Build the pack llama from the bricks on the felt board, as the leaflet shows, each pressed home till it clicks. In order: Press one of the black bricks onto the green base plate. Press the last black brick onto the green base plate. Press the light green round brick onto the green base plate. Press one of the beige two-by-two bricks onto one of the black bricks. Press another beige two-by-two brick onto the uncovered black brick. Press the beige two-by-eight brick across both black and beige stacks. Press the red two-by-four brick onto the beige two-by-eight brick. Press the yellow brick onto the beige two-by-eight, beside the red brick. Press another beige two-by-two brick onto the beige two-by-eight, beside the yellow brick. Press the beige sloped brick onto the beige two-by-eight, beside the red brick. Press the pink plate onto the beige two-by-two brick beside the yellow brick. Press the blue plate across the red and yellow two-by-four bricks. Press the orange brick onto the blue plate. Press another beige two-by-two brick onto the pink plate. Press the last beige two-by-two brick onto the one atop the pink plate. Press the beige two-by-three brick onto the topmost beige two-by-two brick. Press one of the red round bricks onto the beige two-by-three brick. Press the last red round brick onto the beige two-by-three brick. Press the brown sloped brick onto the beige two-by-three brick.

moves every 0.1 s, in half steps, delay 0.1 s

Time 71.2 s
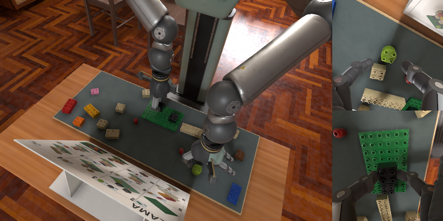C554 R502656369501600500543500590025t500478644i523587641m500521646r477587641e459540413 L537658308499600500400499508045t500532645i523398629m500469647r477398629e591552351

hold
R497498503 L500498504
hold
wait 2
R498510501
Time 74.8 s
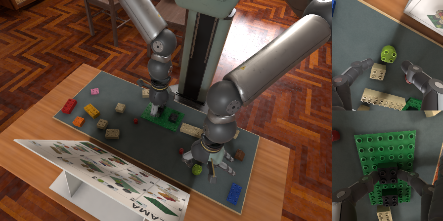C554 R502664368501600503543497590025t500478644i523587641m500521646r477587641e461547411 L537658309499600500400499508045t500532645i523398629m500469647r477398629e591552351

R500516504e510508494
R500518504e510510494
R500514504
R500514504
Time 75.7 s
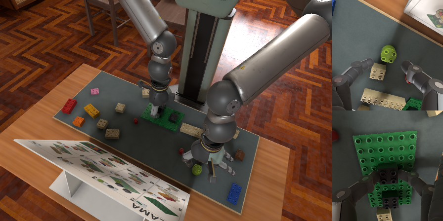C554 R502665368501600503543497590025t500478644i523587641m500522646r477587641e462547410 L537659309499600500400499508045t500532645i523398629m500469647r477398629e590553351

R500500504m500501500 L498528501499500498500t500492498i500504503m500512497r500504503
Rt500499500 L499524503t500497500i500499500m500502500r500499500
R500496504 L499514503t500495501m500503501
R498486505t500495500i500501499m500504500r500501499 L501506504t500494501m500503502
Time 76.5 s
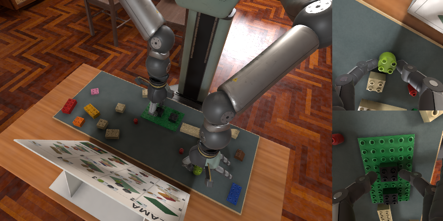C554 R497659369500600503541497591037t500472644i523593637m500528646r477593637e455541414 L537666308500600500400500508028t500523645i523397629m500477647r477398629e588557351

R403480526498490501500i500507494r500507494e429490543 L495470510t500479491m500533484r500506505
R399486527498490501500e426504546 L483458533t500477490i500506505m500534483r500508506
R399488527498492501500i500504496r500504496e423510554 L465454559500502500500i500506505r500507505
R399486527498490501500t500499500e431508555 L453468583500504500500i500506505m500534483r500507505
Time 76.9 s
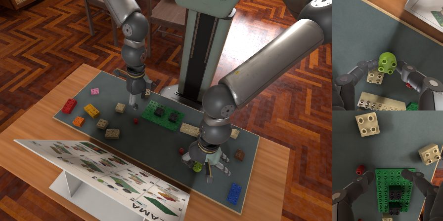C554 R476655374500600501535499594044t500469645i523598633m500530646r477599633e439540425 L534659313500600499400500508025t500522644i523403634m500479646r477405635e590551351

R399486527498490501500e435512558 L448484596500504500500i500507505r500507504
R404488525498492501500e446510554 L445492601502504499500i500507504r500507504
R416490522498492501500 L445494599502504499500i500504503r500507504
R439492515 L446496597500504500500i500505503r500507504
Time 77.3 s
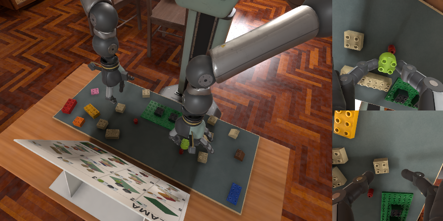C554 R457653379500600500529500596045t500468645i523598633m500531646r477599633e429541435 L524656330500600500401500510025t500522644i523411639m500479646r477412640e587550351

R463494510500498500500e482508520 L445498601501504502500
R483496507 L447498600503504501500i500502501r500507503
L448496596502504499500i500502501
L446496597500504500500
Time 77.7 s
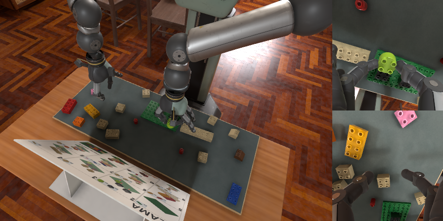C554 R448652381501600500526500596045t500468645i523598633m500531646r477598633e424541441 L511656354500600500401500514025t500522644i523415642m500479646r477420644e575551354

L446496599500506500500
L451498594i500502501
L454502585501504502500
L468508560
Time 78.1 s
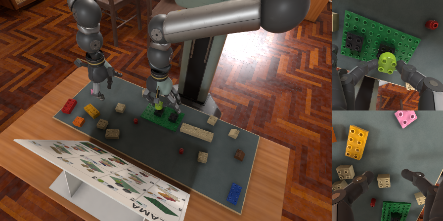C554 R448652381500600500527500596045t500468645i523598633m500531646r477598633e424541441 L499655374500600500401500517025t500522644i523417643m500479646r477422645e562552358

L483512533
L494508513i500502501
L501502504
hold
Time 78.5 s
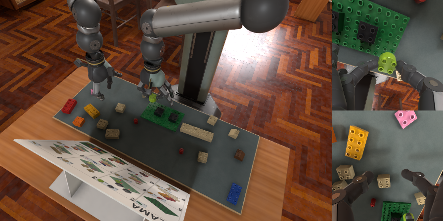C554 R448652381500600500527500596045t500468645i523598633m500531646r477598633e424541441 L495657380500600500402500518025t500522644i523418644m500479646r477422645e559554360

hold
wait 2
R504498500
L504498499
R504498500
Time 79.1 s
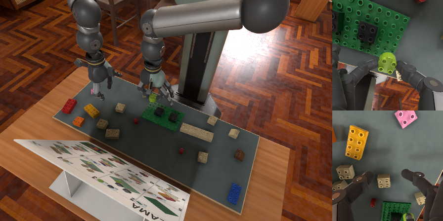C554 R448652381500600500527500596045t500468645i523598633m500531646r477598633e424541441 L496657380500600500402500518025t500522644i523419644m500479646r477422645e559554360

hold
L503500501
hold
L503504501
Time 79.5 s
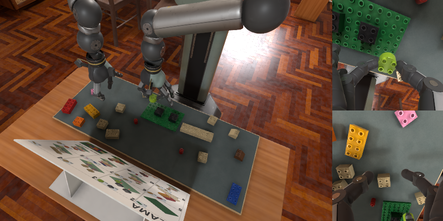C554 R448652381500600500527500596045t500468645i523598633m500531646r477598633e424541441 L496657380500600500402500518025t500522644i523419644m500479646r477422645e559554359

L501512502499500498500
L501518502
L500520500
L502518499
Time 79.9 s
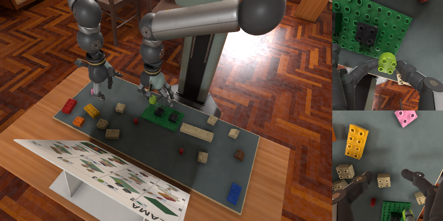C554 R448652381500600500527500596045t500468645i523598633m500531646r477598633e424541441 L496660380501600500402501518025t500522644i523419644m500479646r477422645e558556360

L503514501
L503510501
L501508502
L501510502
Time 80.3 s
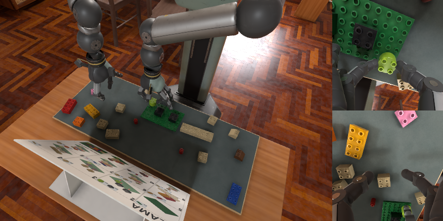C554 R448652381500600500527500596045t500468645i523598633m500531646r477598633e424541441 L496664380501600500402501518025t500521644i523419644m500479646r477422645e557558360

L503512501
L503514501
L503516501
L503516501
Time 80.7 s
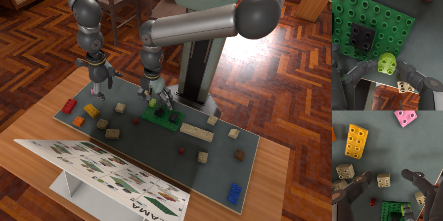C554 R448652381500600500527500596045t500468645i523598633m500531646r477598633e424541440 L495665380501600500402501518025t500521644i523419644m500478646r477422645e557559360

hold
hold
L505510502t500484494i500501500m500527490
L505504502t500495499m500510498
L503502501t500501500i500499500m500500501
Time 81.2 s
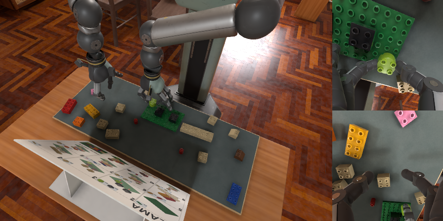C554 R448652381500600500527500596045t500468645i523598633m500531646r477598633e424542440 L495665380500600499402501518025t500521644i523419644m500478646r477422645e557559360

L503502501i500499500
L503500503m500500499
R504498500 L505496502t500501500m500500499
R513504495 L504486500t500503500i500498499m500498499r500497499
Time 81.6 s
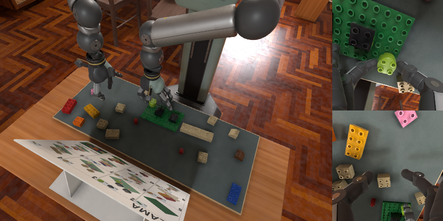C554 R448652381500600500527500596045t500468645i523598633m500531646r477598633e424541440 L495665380501600500402501518029t500523644i523419644m500476646r477422645e557559360

R527510487 L512474497500496500500i500496498m500499500r500495498
R548518479 L535466491500484500500t500506500i500493496m500495500r500492496
R563524473 L562466482501472502500t500507501i500490494m500495501r500487493
R556522474 L580474475501462502500i500487491r500484490
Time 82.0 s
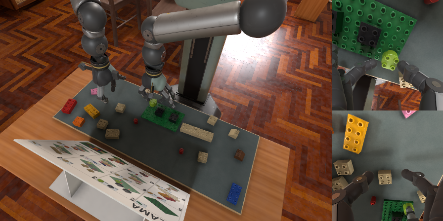C554 R455655377500600500527500596045t500468645i523598633m500531646r477598633e429545434 L500660379501600500400501510036t500527644i523414642m500473646r477416642e565556357

R538514481 L586482473500456500500i500488491m500497500r500486490e581490472
R517506493 L587488474500454500500t500503500i500492493r500491493e580492479
L585492475500456500500t500502500i500493494m500499500r500494495
L587492474500454500500i500496496
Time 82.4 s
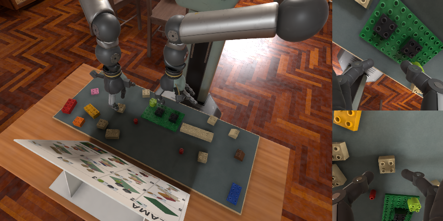C554 R462658374500600500527500596045t500468645i523598633m500531646r477598633e432547430 L518656373500600500402500478044t500532645i523403634m500469646r477400632e584554351

L589490474502454499500
L589490474502454499500i500497497r500499499
L588492472500454500500
L588492472499454498500
